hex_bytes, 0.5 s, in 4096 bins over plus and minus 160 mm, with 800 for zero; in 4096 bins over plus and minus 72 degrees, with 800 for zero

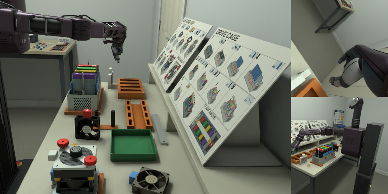R -140 322 1347, 16 98 6, -35 0 94, 25, tips 12 13 104, 12 66 105, 6 37 62, -8 34 55, -18 33 50. Base. Camera 458, 2 37 93, 100 -6 0

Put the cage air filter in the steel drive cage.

8067FF7FA7FC801801AFA80080080080080080080080080080080080080080080066AA4F71C
